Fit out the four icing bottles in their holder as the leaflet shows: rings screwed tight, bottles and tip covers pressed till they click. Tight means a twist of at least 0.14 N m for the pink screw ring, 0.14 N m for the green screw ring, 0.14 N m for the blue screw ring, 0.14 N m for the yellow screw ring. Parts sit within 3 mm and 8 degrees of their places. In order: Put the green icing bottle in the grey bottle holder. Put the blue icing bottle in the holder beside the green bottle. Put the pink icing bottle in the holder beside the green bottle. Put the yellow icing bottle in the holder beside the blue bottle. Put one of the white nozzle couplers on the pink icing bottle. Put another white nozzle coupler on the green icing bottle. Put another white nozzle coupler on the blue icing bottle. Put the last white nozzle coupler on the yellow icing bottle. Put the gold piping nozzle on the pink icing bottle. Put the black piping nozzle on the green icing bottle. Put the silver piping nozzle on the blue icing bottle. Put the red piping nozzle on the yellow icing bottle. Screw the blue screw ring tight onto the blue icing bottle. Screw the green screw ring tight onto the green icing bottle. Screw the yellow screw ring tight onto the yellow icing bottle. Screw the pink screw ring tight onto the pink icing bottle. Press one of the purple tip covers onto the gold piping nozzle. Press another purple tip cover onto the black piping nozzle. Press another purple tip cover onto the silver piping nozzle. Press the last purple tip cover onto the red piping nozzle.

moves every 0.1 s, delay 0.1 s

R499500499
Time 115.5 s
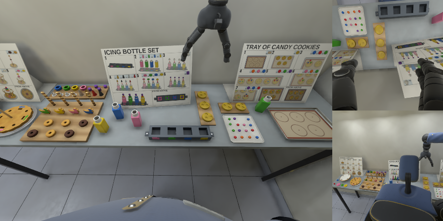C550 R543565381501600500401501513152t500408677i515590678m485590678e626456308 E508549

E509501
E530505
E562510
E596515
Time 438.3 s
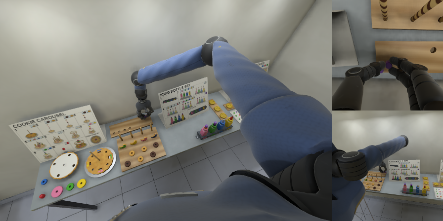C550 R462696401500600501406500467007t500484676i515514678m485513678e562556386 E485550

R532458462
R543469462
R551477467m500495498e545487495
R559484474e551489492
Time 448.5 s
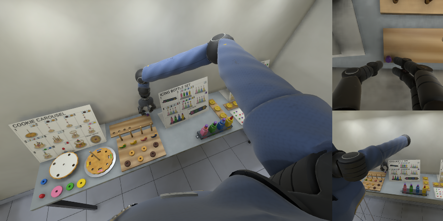C550 R464700413497599511406501467024t500476677i515523678m485523678e563560386 E485550

R504500499
hold
hold
R501500499
R501504499
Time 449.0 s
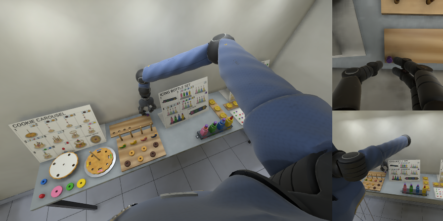C550 R464700412497599511406500467024t500476677i515523678m485523678e563560386 E485550

R501508499
R501511499
R501512499
R501512499
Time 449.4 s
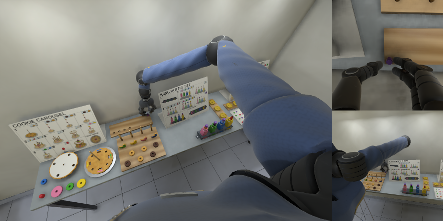C550 R464704413497599511406501467024t500476677i515523678m485523678e563563385 E485550

R501510499t500504500i500497500m500496500
R501505499t500505500i500496500
R501501499t500505500m500496500
Rt500505500i500496501m500495500
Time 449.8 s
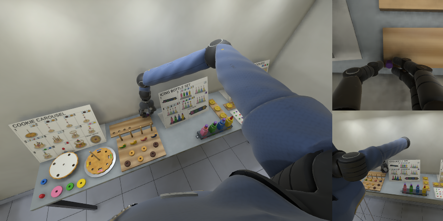C550 R464707412497599511406500467018t500480677i515521678m485520678e562565385 E485550

Rt500505500
Rt500505500i500496500m500495500
Rt500502500i500495500m500499500
Rt500500499i500495500
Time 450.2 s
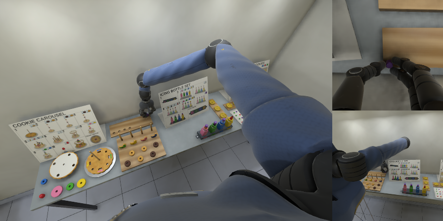C550 R464707413496599511406500467010t500485677i515518678m485516678e562565385 E485550

Ri500495500
Rt500504499i500499499m500497499
Rt500507498i500498499m500495499
Rt500510497i500496498m500493498
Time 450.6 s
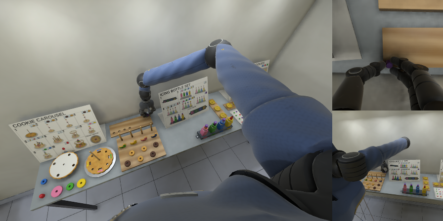C550 R464707413496599511406500467009t500484677i515516678m485516678e562565385 E485550

Ri500495498
hold
hold
R502492498
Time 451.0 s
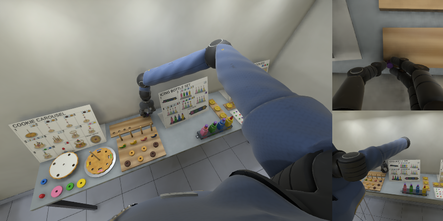C550 R464707412497599511406500467007t500487676i515516677m485516678e562565385 E485550

R502483494
R502471481e505484501
R504463465e507479502
R509460456e514480501
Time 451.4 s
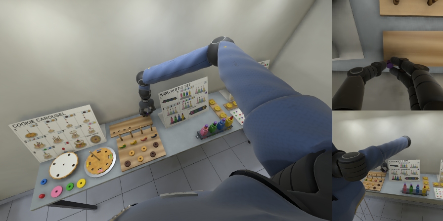C550 R465697405496599511406500467007t500487676i515516677m485516678e566559385 E485550

R516461452e517483500
R525462455e524480499
R535467457e532481498
R546472466e541484495
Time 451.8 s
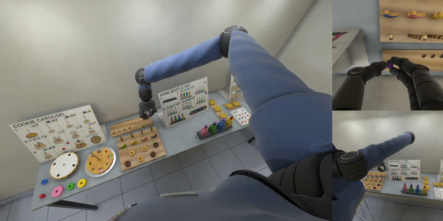C550 R473683389496599512406500467007t500487676i515516677m485516678e579549385 E485550

R555477475
R561483486e556490487
R564489493e559491483
R565493500e562494479
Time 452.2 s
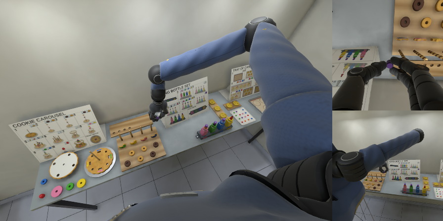C550 R495674380496599512406500467007t500487676i515516677m485516678e603544379 E485550

R564496505e561497476
R565497508e559498473
R565498510e558498470
R565501510m500493497e555502467
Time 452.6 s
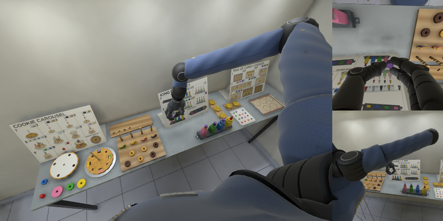C550 R522672383496599511406500467007t500487676i515516677m485516678e630542367 E485550

R565498512500500500500e554499464
R564502509e550504463
R563498511e545500463
R564501509e539502464
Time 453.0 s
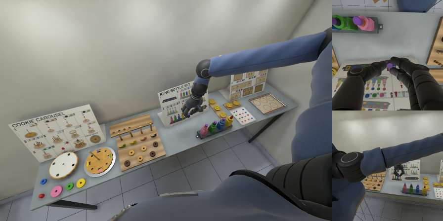C550 R549672388496599511406500467007t500487676i515516677m485515678e653542349 E485550

R563501508e537505463
R563499507e534504463
R563500505e531502463
R563501503e529505461
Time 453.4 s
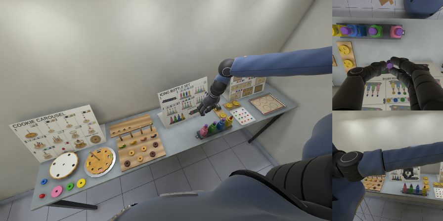C550 R580674392496599510406500467007t500487676i515516677m485515678e671544330 E485550

R564499501e528505459
R563498498e525506460
R563498495e522505460
R557500492e518506464
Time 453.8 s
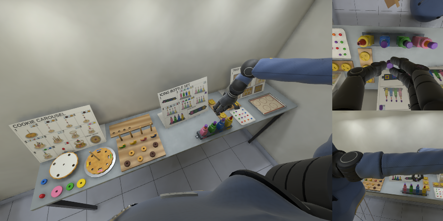C550 R604672393496599511406500467007t500487676i515516677m485515678e683546310 E485550

R550502490e514507469
R532506491e507505484
R515509495e500502500
R504507498e498499508
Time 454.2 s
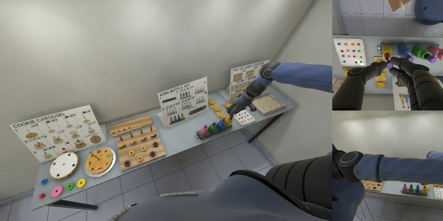C550 R621674390496599511406500467007t500487676i515516677m485515678e688549299 E485550

R500502499e496499509
Re497498508
hold
hold
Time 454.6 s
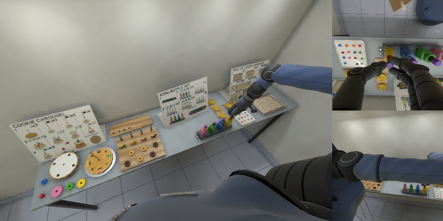C550 R622675390497599511406500467007t500487676i515516677m485515678e688549298 E485550

hold
hold
R498499499
R497499499
